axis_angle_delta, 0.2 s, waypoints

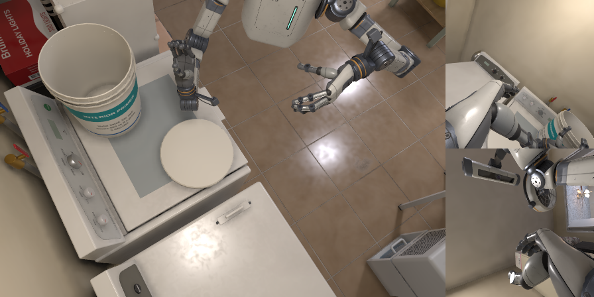R 374 -267 1365, 35 -29 89, -93 -2 36, 44, tips 15 17 124, 21 74 125, 4 77 125, -12 77 122, -28 83 109. L 425 85 1450, 2 -93 -35, -100 -3 1, 96, tips 15 12 123, 21 -106 124, 4 -106 125, -13 -107 122, -28 -104 102. Camera 940 -81 2167, -37 1 -93, -23 97 10

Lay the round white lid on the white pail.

right position: 1.2 0.8 -2.6; rotation: -0.81 0.56 0.19 13.4; gripper: 3.7; thumb: 0.0 0.4 0.0; index: 0.0 -0.5 0.0; middle: 0.0 -0.5 0.0; ring: 0.0 -0.5 0.0; little: 0.0 -0.4 0.0
left position: 0.0 0.0 0.0
